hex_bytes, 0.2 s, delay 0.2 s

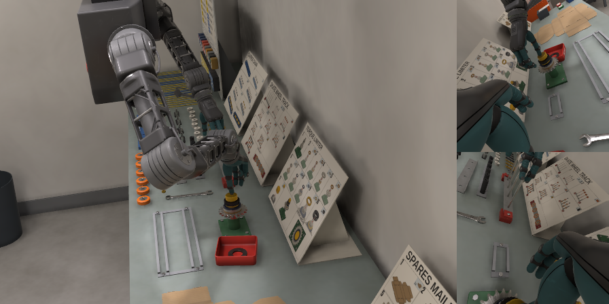R -54 880 1668, 0 100 -3, 36 3 93, 45, tips 15 16 124, 24 77 125, 6 77 125, -10 41 66. L -129 827 1947, 1 100 0, -48 1 87, 96, tips 15 12 123, 23 -106 124, 6 -107 126, -10 -40 66. Camera 1024, -4 41 91, 100 9 0

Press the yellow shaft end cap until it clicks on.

80475E7618008008008FF8047E77F6800800800800800800800800800800800800800800800000800800800800800800800800800800800800
